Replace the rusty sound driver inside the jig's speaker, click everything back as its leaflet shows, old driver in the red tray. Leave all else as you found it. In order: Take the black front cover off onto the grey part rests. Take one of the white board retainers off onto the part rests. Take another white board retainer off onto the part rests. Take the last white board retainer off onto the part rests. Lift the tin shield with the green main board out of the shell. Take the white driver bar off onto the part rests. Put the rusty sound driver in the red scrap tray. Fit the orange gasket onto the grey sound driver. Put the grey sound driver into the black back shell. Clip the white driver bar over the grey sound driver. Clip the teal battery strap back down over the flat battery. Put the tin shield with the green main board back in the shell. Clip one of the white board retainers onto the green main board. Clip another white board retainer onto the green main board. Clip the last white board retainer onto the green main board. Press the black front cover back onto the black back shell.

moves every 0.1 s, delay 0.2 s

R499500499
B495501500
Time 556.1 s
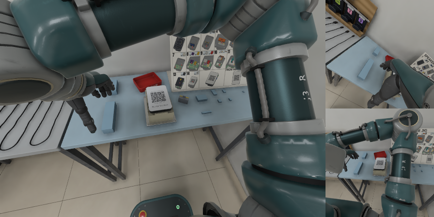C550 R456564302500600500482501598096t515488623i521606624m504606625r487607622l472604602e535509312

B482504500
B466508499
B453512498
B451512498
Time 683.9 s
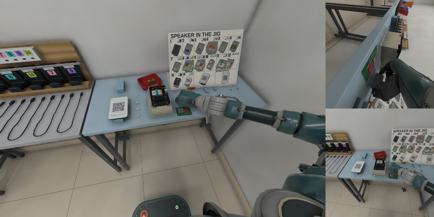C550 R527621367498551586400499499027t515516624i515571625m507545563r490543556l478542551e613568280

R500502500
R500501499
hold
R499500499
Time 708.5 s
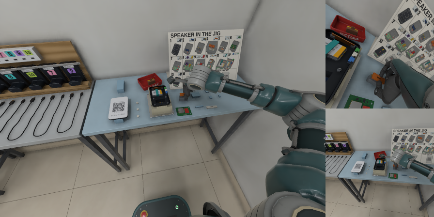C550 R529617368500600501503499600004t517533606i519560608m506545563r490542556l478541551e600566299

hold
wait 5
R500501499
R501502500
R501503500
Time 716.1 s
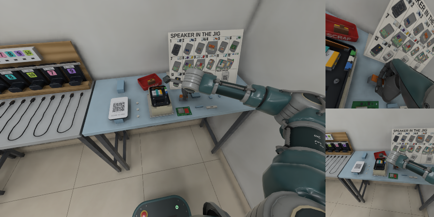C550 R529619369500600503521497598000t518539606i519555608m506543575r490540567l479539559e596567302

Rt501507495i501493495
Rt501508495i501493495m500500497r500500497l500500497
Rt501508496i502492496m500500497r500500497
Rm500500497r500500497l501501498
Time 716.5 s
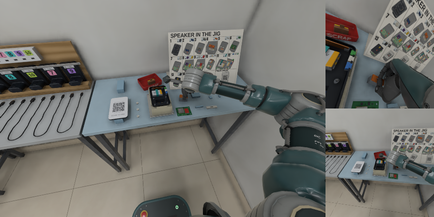C550 R529619369500600503521497598000t518539605i519553607m506543572r490540564l479540558e596567302

Rm500500497r500500497l501501498
Rt500509496m500500497r500500497l501501498
hold
Rm500500497r500501497l500500498
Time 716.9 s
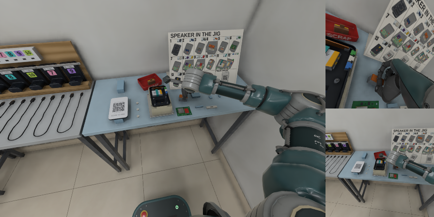C550 R529619369500600503521497598000t518539605i522552607m506543569r490540561l479540555e596567302

hold
Rt501510494i498491494m500500497l500500498
R499496499i498490494m500501498r500501498l500501498
R499492499t502511494i499489493m500501498
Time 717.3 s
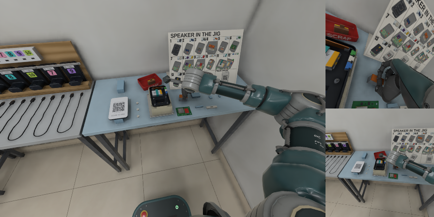C550 R529619369500600503521497598000t518540606i523552608m506543565r490541558l479541553e596567302

R499485499m500501499r499501499
R500480499m500501499r499502499
R499475499
R499476499e501488501
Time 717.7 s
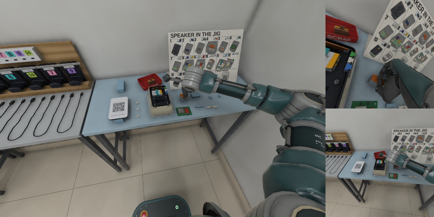C550 R529617369500600503521497598000t517539606i519553608m506544563r490542556l478542551e597567302

R499484499e500491501
R500493499
hold
hold
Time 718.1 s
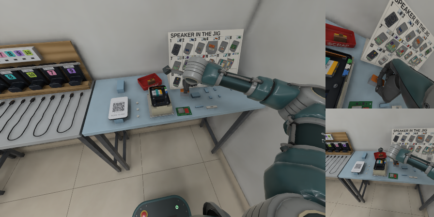C550 R529608369500600504521496598000t517539606i519553608m506545562r490543556l478542551e597562302

hold
R497483498
R494469496500499500500
R483464491501495501500
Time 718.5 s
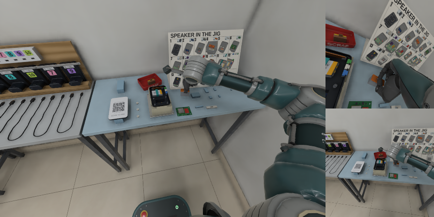C550 R529608369500600503521497598000t517539606i519553608m506545563r490543556l478542551e597563302

R473475486502491502500
R462486481502487503500
R456494478502486504500e491500508
R452499476503485504500e488501510
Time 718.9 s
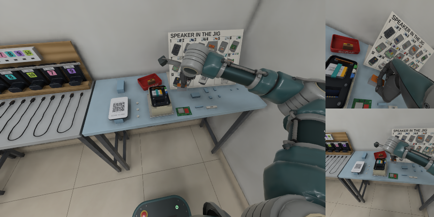C550 R522596365498600505514495599000t517539606i519553608m506545562r490543556l478542551e595560304

R453500477503485504500
R460502480502487503500
R470505485502490503500
R483510491
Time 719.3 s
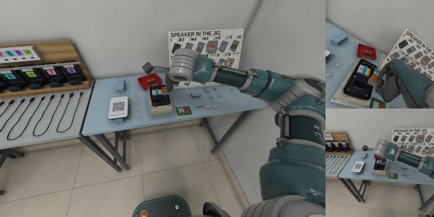C550 R503595357492599507493492599000t517539606i519553608m506545562r490543556l478542551e590559308

R493512495500498501500
hold
R499503499
R499500499
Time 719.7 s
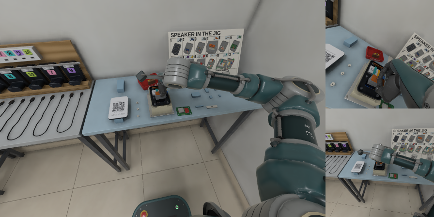C550 R497599354489599508487491599000t517539606i519553608m506545562r490543556l478542551e587562310

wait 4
R499505499502502500500
R499511499502503500500
R499513499502503500500
R500508500
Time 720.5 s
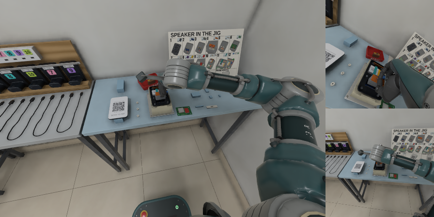C550 R497599354489599508488490599000t517539606i519553608m506545562r490543556l478542551e587563310

hold
hold
hold
R499506498
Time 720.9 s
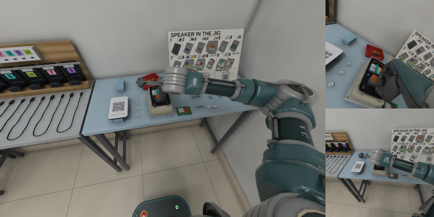C550 R497603354489599510490489599000t517539606i519553608m506545562r490543556l478542551e587565310

R499513498499500499500
R499517498496501497500e496503502
R499515499493503495500e491499506
R498512500489505493500
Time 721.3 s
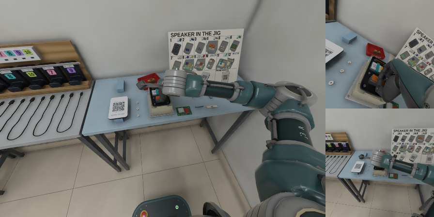C550 R497607354490599509490490599000t517539606i519553608m506545562r490543556l478542551e587566310

R498509500488506492500
R498504500491504494500
hold
hold
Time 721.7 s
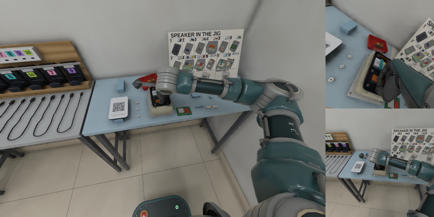C550 R497612353499600496497504600000t517539606i519553608m506545562r490543556l478542551e581566313

hold
hold
R500500498t501506497i501494496
R501500497t500500501i500499500
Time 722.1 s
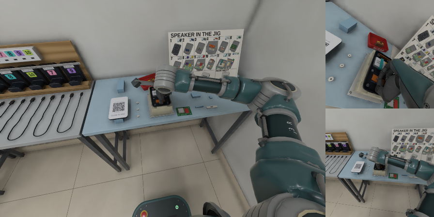C550 R497612353500600494497506600000t518539606i519553608m506545562r490543556l478542551e580566314

R503499497t500499500i500501500
R503498498t500498500i500502500
R503496499t500497500i500502500
R502494499i500502500
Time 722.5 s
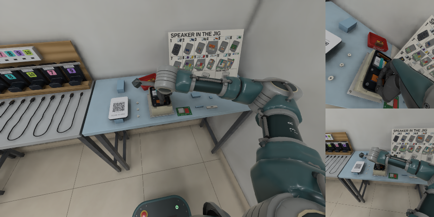C550 R498612353500600494497506600000t517539607i519554609m506545562r490543556l478542551e581566314

R501489499t500499500i499503500m500499502r500499501l500499501
R499486499501499500500m500499505r500498504l500499504
R498484501502496500500i500501499m500498507l500499503
R499486502503494500500m500499507r500499507l501499505
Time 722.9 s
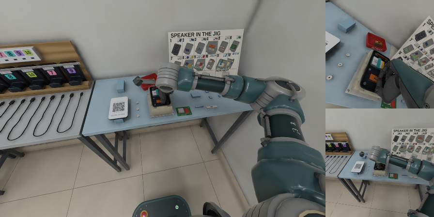C550 R499609353500600494497506600000t517536606i518557609m506545563r490542556l478541551e581565313

R499491502502495500500m500498504r500499505l500500503
R499496500m500499503r500499504l500500503
Rm500500502r500500502l500500502
Rr500500502
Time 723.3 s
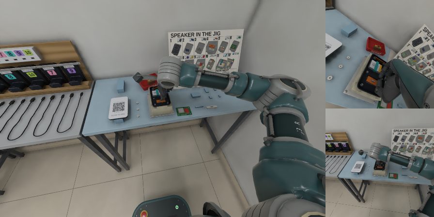C550 R499605354500600497491503600000t517536606i519557608m507542571r490540563l478540556e582563313

Rm500501502r500500502
Rl501500501
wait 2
R516496500t500494501i499506500l500499501
R534493500t500493500i499507500
R551494500500499500500e543493469
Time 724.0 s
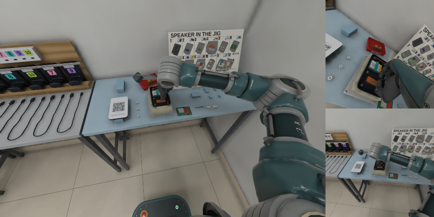C550 R499604354500600497491503600000t517536606i519557608m507543574r490540566l479540559e582563313

R556498500
R559499501
R559500501t500499500
R559500501499499500500
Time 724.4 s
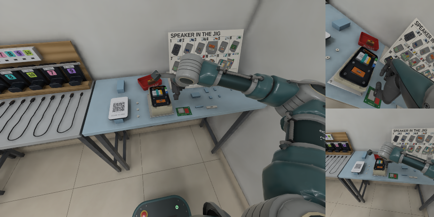C550 R516603355501600497490503599009t517530606i518564608m507543574r490540566l478539559e597561303

R559499501
R559499500
R559500500
R558504500500499500500
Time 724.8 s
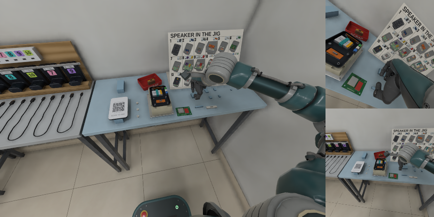C550 R540603355500600495489505599010t517529606i518564608m507543574r490540566l478539559e611560285

R554511501
R535527501
R515542500
R501542499
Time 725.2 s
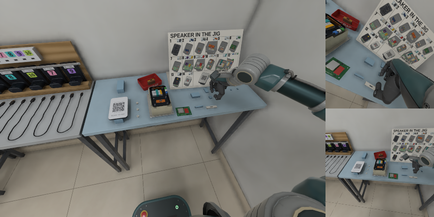C550 R563605356500600495488505599010t517529606i518564608m507543574r490540566l478539559e619558270

R499530499
R499515499
R499505499
hold
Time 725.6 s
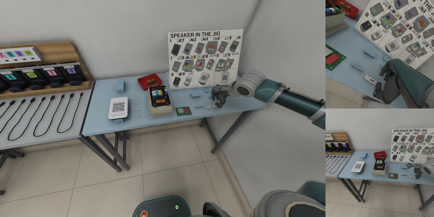C550 R567620356500600495488505599010t517529606i518564608m507543574r490540566l478539559e619559268

hold
hold
R499507498500502500500
R499514497500505499500
R499516496
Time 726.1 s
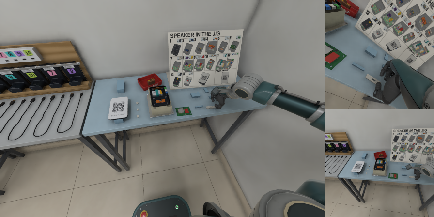C550 R567621356500600495488505599010t517529606i518564608m507543574r490540566l478539559e619560268

R499511498
hold
R500501499
hold
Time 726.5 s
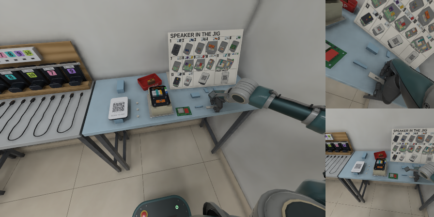C550 R567627355501600495492505600010t517529606i518564608m507543574r490540566l478539559e619561269

Rt500505500i500495500
hold
Ri501495500
Rt500502500i501495500
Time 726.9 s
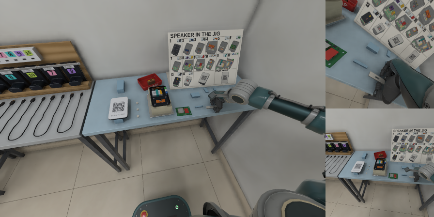C550 R567627355501600495492505600009t517530606i518564608m507543574r490540566l478539559e619561269

Rt500501500i501495500
Rt500497499i500499499
R499500499t500501498i500498498m500500499r500500499l501500499
Ri500498498m500500497r500500497l501500497
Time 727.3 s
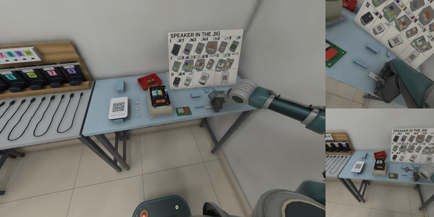C550 R567627355501600495492505600002t517533607i519558609m507543574r490540566l478539559e619561269

Rt501505498i501495498
Rm500500497r500500497
Rt500505498i501493497m500500497r500500497l501500498
Rt500505498m500500497l501501498
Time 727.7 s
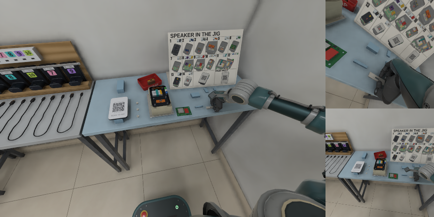C550 R567627355501600495492505600003t517533606i518558608m507543571r490540564l479539557e619561269

Rm500500497r500500497l501501498
R499498499m500500497r500500497l500500498
R499490499
R499478499m500500497r500501497l500500498
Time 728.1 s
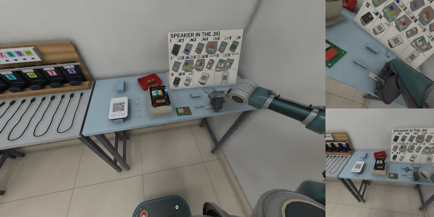C550 R567627355501600495492505600002t517533606i518558608m507543568r490540561l479540555e619561269

R499461499
R497451498
R484451498499499500500m500501499r500501499l500501499
R468461498e494496519
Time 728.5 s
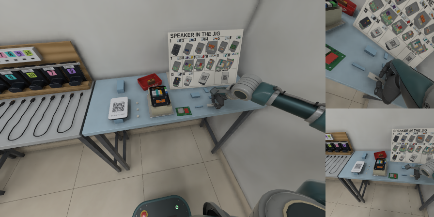C550 R567619355501600495492505600002t517533607i518558608m507543564r490540558l479540552e619559268

R450477498499498500500e489499530
R442490498m500501499r499501499l500501499e483502537
R438499497500498500500e478507541
R437500497e474504543
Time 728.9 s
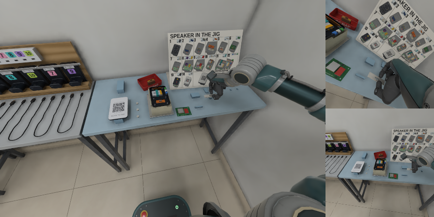C550 R556604355501600494491506599003t517533607i518558608m507544563r490541557l478541552e617558274

R437500497e471503543
R438499497500499500500e466504543
R438500497499498500500
R439500497
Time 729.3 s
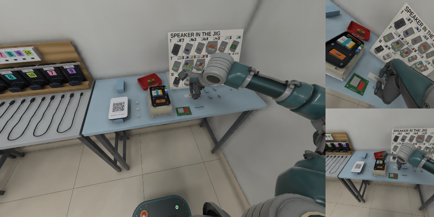C550 R532603354501600495489505599003t517533607i518558608m507545563r490542556l478542551e607559292

R443500497500499500500
R451500497500499500500
R468505498
R485509498
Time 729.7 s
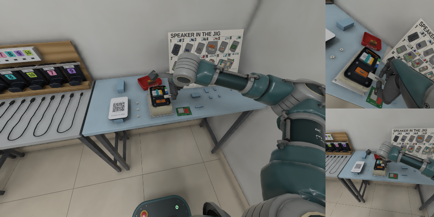C550 R508603353501600494488506599003t517533607i518558608m507545563r490542556l478542551e590562308

R496509498
Re500498500
hold
hold
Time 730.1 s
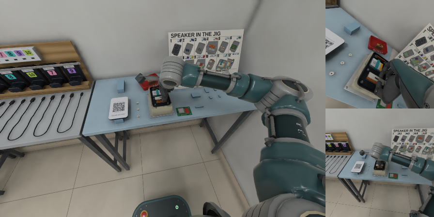C550 R500606353501600493487507599003t517533607i518558608m507545563r490542556l478542551e584564312

hold
hold
hold
R499505501501499500500
R499509502
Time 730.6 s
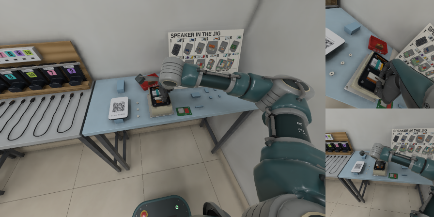C550 R500606353501600493487507599003t517533607i518558608m507545563r490542556l478542551e584562312

R499511501
R499508500
R499505499
R499503499
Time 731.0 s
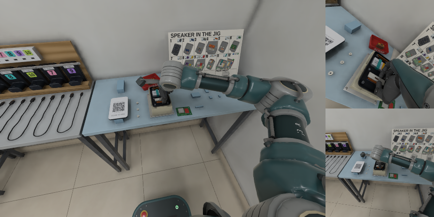C550 R500610354501600494486506599003t517533607i518558608m507545563r490542556l478542551e584564312

hold
R499501499
hold
hold
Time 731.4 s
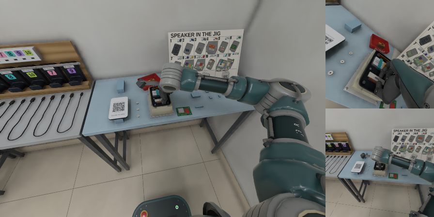C550 R500611354501600494486506599003t517533607i518558608m507545563r490542556l478542551e584565312

hold
Rt501511494i503488493m500500501r500501501l501500501
Rl500500501
Rt500504498i499496497r500500501
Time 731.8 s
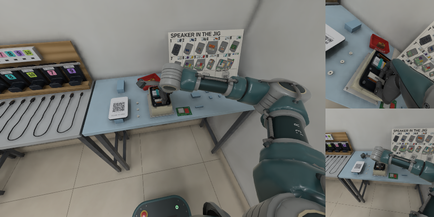C550 R500611354501600494486506599003t517533607i518558608m507545563r490542556l478542551e584565312

Rt500499500i494501500m500500499r500499499l500500499
Rt500498500i494503500m500500499l500500499
Rt501497500i498503500r500500499
R500500499t500498500i499503500m500500501
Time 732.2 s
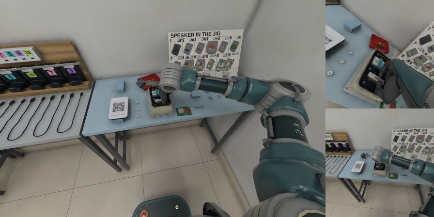C550 R500611354501600494486506599003t517533607i519558608m507545563r490542557l478542551e584565312

Rt500501500i499503500m500499503r500499502l500500501
R499497499i499503500r500499502
R499494499
R496495498502501500500i499503500m500500501r500500501l501500501
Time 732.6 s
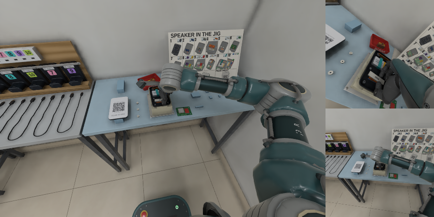C550 R500611354501600494486506599006t517531607i518560608m507544564r490541557l478542551e584565312

R494498496504501501500i500501500m500500503r500500502l501498502
R494500496504501501500i500499500m500500506r500498503l501499502
Rm500500506r500499505l501498505
Rm500500505
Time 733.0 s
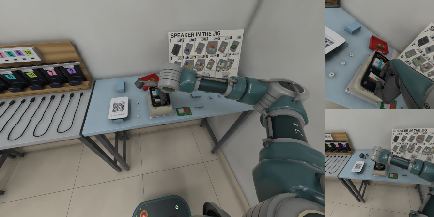C550 R498610353500600498487502599006t517532607i518563608m507544567r490541559l478540553e583565312

Rt500502500i500497500m500500504r500501505l501499505
Rt500504500i501495500l500500503
Ri501495500
Rt500503500i501495500
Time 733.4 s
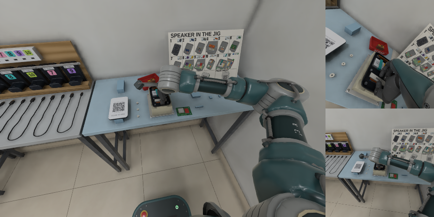C550 R498610353500600498487502599004t517533607i518561608m507544574r490540565l479539558e583565312

Ri500495500
Rt500502500i500495500
Rt500502500i500496500
Rt500503499
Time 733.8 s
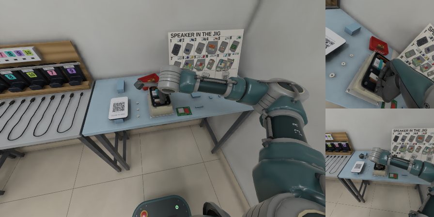C550 R498610353500600498487502599000t517537607i519554608m507544575r490540566l478539559e583565312

Rt500504499i500498499
R499502499t500505499
R499504499t500502499i500497498
R499508499t501503498i501495497m500500497r500500497l501500497
